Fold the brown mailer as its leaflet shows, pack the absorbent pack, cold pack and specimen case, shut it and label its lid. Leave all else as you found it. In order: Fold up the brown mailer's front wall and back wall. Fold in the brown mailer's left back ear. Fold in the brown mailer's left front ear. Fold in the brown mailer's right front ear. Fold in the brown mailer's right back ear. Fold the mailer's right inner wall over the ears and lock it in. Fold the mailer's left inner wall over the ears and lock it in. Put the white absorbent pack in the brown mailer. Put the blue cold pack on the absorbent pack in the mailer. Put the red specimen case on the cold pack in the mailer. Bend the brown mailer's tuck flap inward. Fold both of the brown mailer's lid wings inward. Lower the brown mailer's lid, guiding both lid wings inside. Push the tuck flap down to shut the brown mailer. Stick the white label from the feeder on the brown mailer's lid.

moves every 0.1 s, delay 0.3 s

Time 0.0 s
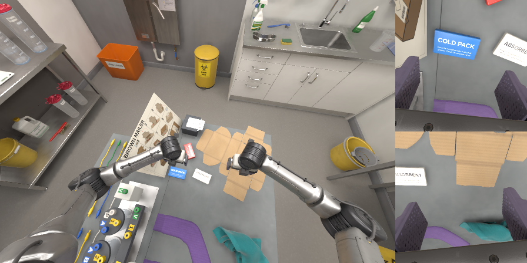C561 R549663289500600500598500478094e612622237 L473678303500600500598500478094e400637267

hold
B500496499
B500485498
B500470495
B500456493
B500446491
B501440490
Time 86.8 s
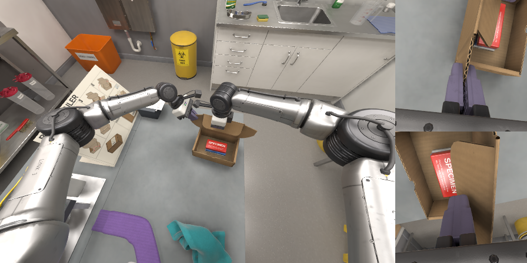C561 R522631327500600500525500597000e585563277 L499634342562577485477500403002e404589301

R531469480502499503500
R540474484504499507500
R546486490508498513500
R548497495511497519500e562514454 L500500499501500500500
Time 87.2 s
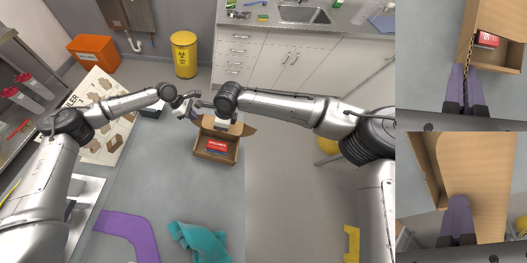C561 R527621319500600501524500597000e595556272 L498635342562577485476500403002e404589301

R548504498513497522500e558521449 L500500497503500499500
R547504499514497523500 L499501495506500498500e491498497
R546504499514497522500 L498501492511500498500
R544505498515497521500 L497502490514500497500
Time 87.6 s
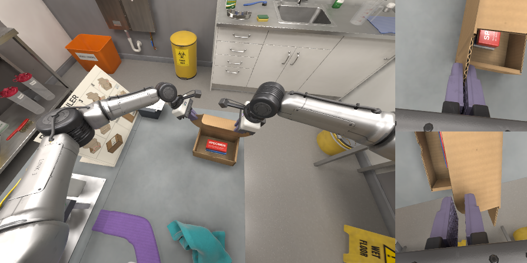C561 R546616315478597513522492597022e620560253 L498634341562577486477501403002e403589300

R531514496516497516500 L497503489515500497500
R514523494518498509500 L497504489516500497500
R496529495518499503500 L497504489516500497500
R486530497515500499500 L497504490515500497500
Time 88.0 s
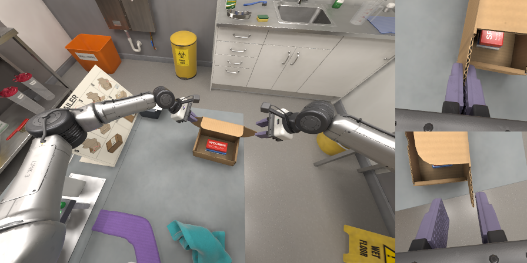C561 R565618315449580531523477595036e635572231 L498635338566575498477518404002e396588297

R482527503509500498500 L498504492513500498500
R483522508504500499500 L499503494509501499500
R487515510 L499502497505501500500
R492511508500500500464 L500501500502500500500
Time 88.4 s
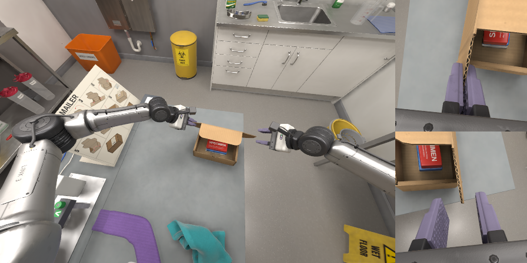C561 R563630313446569548522457588036e636579229 L497636334570570514479540411002e390589294

R496506504
hold
hold
hold
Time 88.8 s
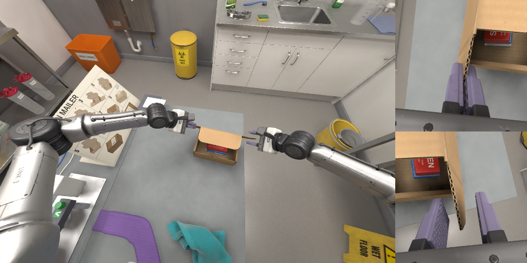C561 R558637317446568549522455587036e633582233 L496637332571568518479545413002e389590293

hold
hold
hold
hold
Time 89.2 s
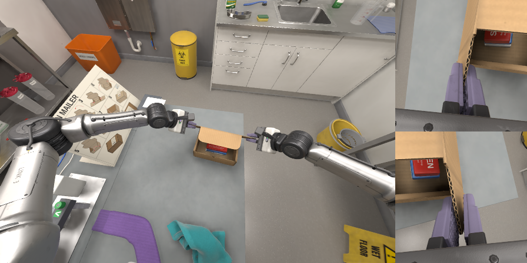C561 R558637317446569549522455587003e633582233 L496636332571568518479545413002e389590293

hold
R499500499501505502500 L500501498500495498500
R499501498502511505500 L500502497499489495500
R497503495502517508500 L500504494498483493500
R496503494501521510500 L501504493497479491500
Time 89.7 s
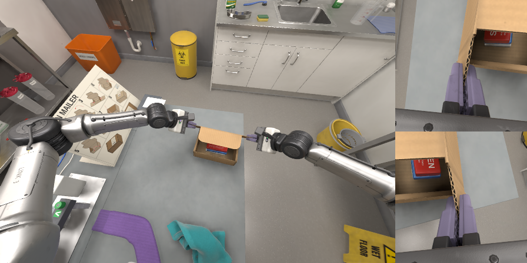C561 R558637317446568550524455586002e633583233 L496637332571567520482545413002e389590293

R495503495500523512500 L502503493495476490500
R495502497498524512500 L503502495493476490500
R495500498497525512500 L504501496492476491500
R495499500496525511500 L505500498492476492500
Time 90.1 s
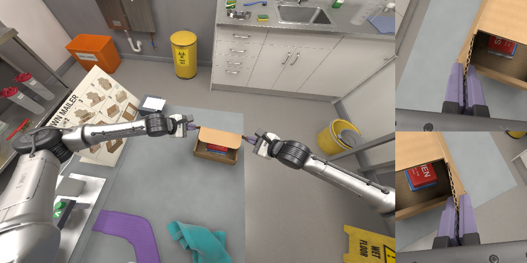C561 R557638315454560566553459574002e634593227 L496638330571560537513541410002e386600287

R495499501495524511500 L506500498491475493500
R494499502494524511500e486522507 L506499498491475493500
R494498502494525510500 L507499499491475494500
R493498502494524509500 L507498500492476495500
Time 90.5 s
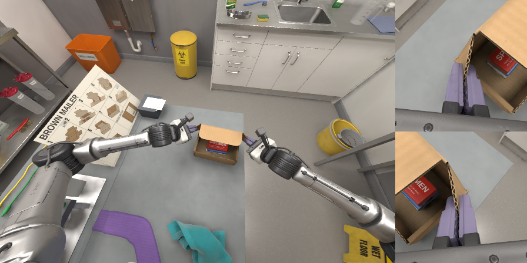C561 R555638314470557576582474552002e630606224 L498638328562557553548526416002e390614283

R494499502495519507500 L506499500493481496500e522514502
R496499502496513505532 L504499500495487498532
R499499502497504502500 L502499502498496500500
R501499501498495500500 L500500503500504501500
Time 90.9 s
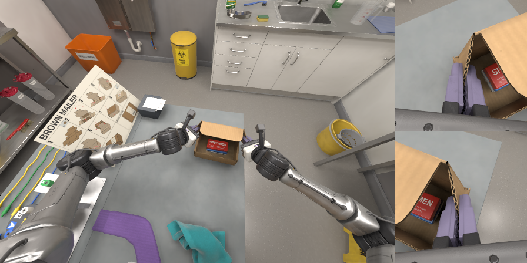C561 R553637315489560579597488523002e623615229 L500637328547561564575511435002e399623282

R503499501499489498500 L498500504501511502500
R504499502498485497500 L497499504501515503500
R504500503498483497500 L497498504500516504500
R505499502498484497500 L497498504500516504500
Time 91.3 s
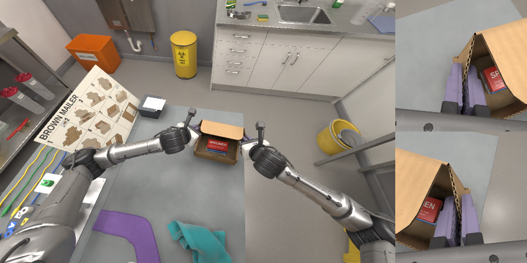C561 R553637315486562577596489526015e624613229 L500637329548563561573511432013e399621283

R506496498498486497500 L495496501500514503500
R507492494498490498500 L491492498499510502500
R508488488497497500500 L487487493497503501500
R509484484496504502466 L485485490495496501466
